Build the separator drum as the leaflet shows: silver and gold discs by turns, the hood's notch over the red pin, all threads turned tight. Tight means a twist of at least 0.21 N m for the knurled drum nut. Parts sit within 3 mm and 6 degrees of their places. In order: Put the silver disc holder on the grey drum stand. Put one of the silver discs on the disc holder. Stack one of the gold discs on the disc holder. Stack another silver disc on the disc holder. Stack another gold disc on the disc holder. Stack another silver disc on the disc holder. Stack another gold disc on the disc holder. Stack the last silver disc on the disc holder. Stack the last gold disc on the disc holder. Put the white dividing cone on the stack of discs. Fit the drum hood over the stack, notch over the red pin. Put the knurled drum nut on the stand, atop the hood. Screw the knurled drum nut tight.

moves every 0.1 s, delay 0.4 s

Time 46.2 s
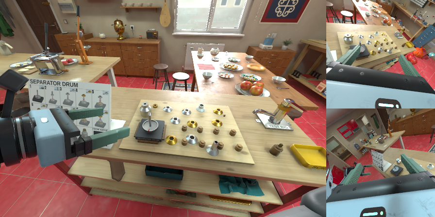C539 R557492298425518563566528570110e643545254 L470548301566537565573488433110e368561242 E487539

hold
R500496499 L500496500
R501488497501500500500e500490498 L500487499501500500500e500486498
R501478496e501481497 L500477498e500475495
R501472496501500500500e501474494 L500472498501500501500e501469493
R500475499e502474493 L500476499e501471492
R500479501e501477493 L500479500500500500500e501473490
R499486503e501483495 L500487502e501478488
R499495505499500500500e499492499 L499496503499500499500e502485487
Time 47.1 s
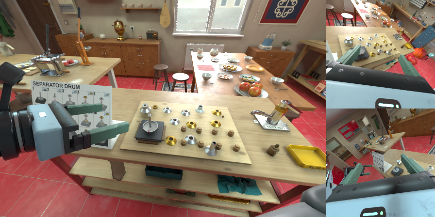C539 R556490300425517564566527571110e642543256 L469546304566537566573490433110e368559244 E487539

R499502506498500500500e499498501 L500504502498500499500
R499504504
hold
hold
L500498499
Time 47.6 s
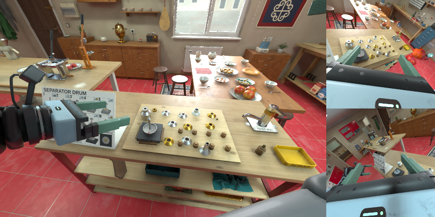C538 R554495309425517563565527571110e641547261 L468551312566537565573489433110e367560247 E487539

B501501500
B504505501
B508510503
B512515505
L497500501500500500500 B516519506
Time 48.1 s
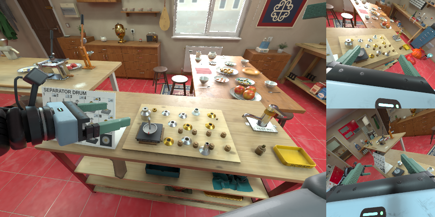C538 R554495309425518563566528570110e641547261 L468551312566537565573488433110e367560246 E487539

B520523507
B523527508
B525531509
B527534510
B529535511
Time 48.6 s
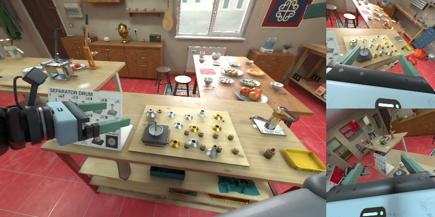C538 R554495309425518563566528570110e640547261 L468551312566537565573488433110e366560246 E487539

B530537511
B531538511
B531538511
B531537512
B530536511
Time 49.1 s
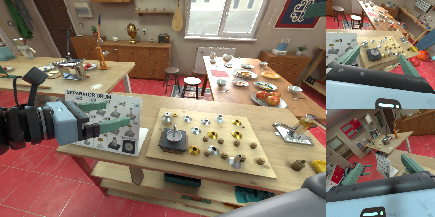C539 R554495309425518563566528570110e641547261 L468551312566537565573488433110e367560246 E487539

B529534511
B527532510
B524530509
L501500499 B521526507
B518522506
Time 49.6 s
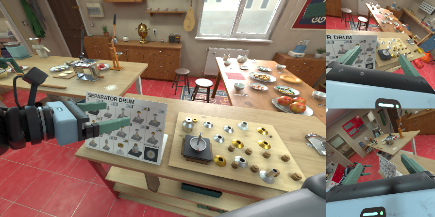C539 R554495309425518563566528570110e641547261 L468551312566537565573488433110e367560246 E487539

B515518506
B511513504
B507508503
hold
hold
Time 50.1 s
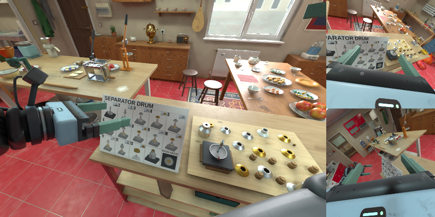C539 R554495309425518563566528570110e641547261 L468551312566537565573488433110e367560246 E487539

hold
hold
hold
E499500
E484503
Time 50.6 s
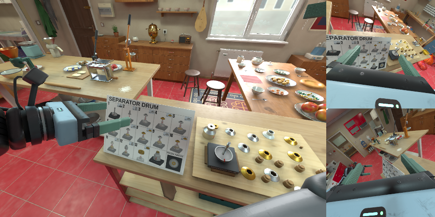C538 R554495309425518563566528570110e640547261 L468551312566537565573488433110e366560246 E487539

E456509
E427515
E412517
E420516
E446510
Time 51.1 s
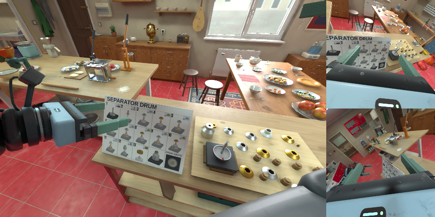C539 R549495312421518559561528574110e638546270 L463551310562537569577488437110e366560238 E483540

hold
hold
hold
hold
hold
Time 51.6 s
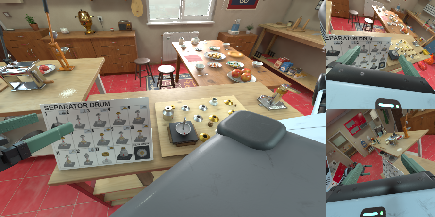C543 R516493325405518527531528591110e614545317 L436550293534537586594488468110e370558192 E463544

hold
R505503504499502499500
R511508508497504497493
R519516513494508495500
R527522518493511493489
R532527520492513492500
R534530520491514492494
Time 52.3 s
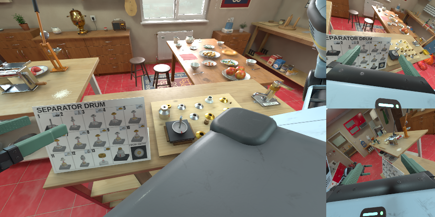C543 R517494327406519528532528590110e613547319 L435549292533537587594488469110e371558190 E462544

R536533520491514491500
R537534519490514491494
R537536519490514491500e498521495
R537537518491514491494e507520487
R538539517491514491500e513520480
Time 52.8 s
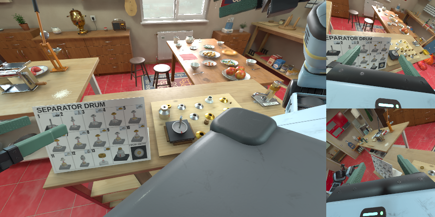C543 R532507336417535543554535576091e607560322 L435549292533537587594488469110e371558190 E462544

R538540517491515491494e515519476
R537541516491515491500e515519473
R536543515491514491494e516518470
R535545514491514491500e517516467
R534546513491514491494e518513464
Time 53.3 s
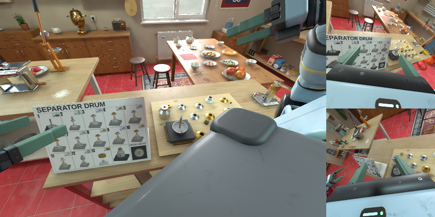C543 R553526345436555554576537553074e610572315 L435549292533537587594488469110e371558190 E462544

R532546511491514492500e519509460
R531547509491514492495e520504458
R530548507491514492500e521498457
R528549504491513492494e519493459
R527550501491513491500e513496466
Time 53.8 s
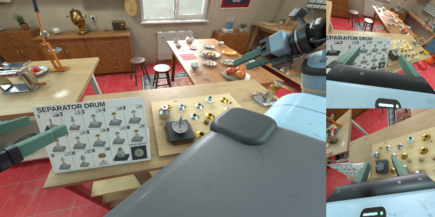C543 R571550353461572557592530525062e619580296 L435549292533537587594488469110e371558190 E462544

R525551499491514491494e506501475
R523551496491514492500e503504478
R521549493491514492495
R519549489492513492500
R515549485493511493500
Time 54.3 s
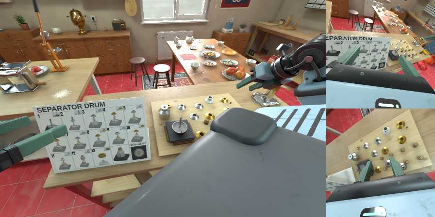C543 R587576355486585550598518497045e627579277 L435549292533537587594488469110e371558190 E462544

R508546481495508495500
R502539479497505497500
R499527483
R499516489499501500500
R499508495
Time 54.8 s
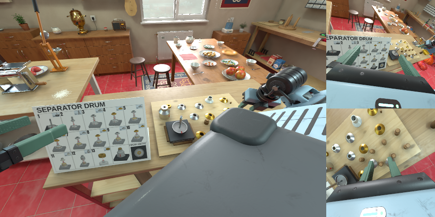C543 R597603350509592537596502472040e627582265 L435549292533537587594488469110e371558190 E462544

hold
hold
hold
hold
R502504500
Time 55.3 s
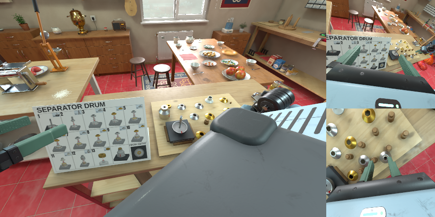C543 R596614343511593535595500469040e626585259 L435549292533537587594488469110e371558190 E462544

R505511499
R508520498
R509525498
R506527500
R503525501
R501520503
R501514503
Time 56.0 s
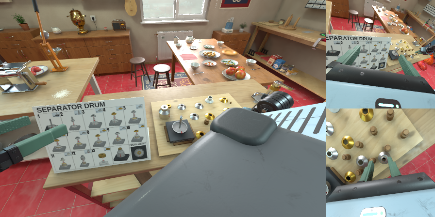C543 R599620343511593535595500469040e624586255 L435549292533537587594488469110e371558190 E462544

R501507502
hold
hold
hold
hold
